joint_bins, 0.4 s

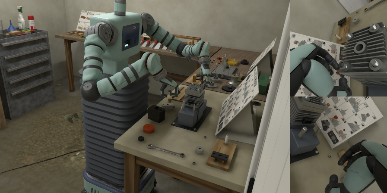R joints 21 47 -15 127 77 -100 51, 422 -220 191, 0 0 -100, 91 42 0, 13, tips 14 21 91, 15 57 92, 5 37 63. L joints 50 31 -38 96 78 -86 29, 511 49 185, 0 0 -100, -64 77 0, 11, tips 14 -23 91, 14 -56 92, 5 -37 62. Torso joints 321. Base. Camera 816 -1274 694, -41 82 -41, 89 46 3

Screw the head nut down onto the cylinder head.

127 129 129 130 128 128 129 42 128 128 128 128 128 128 128 128 128 129 123 121 138 120 123 145 34 129 128 128 128 128 128 128 128 128 128 128 128 128
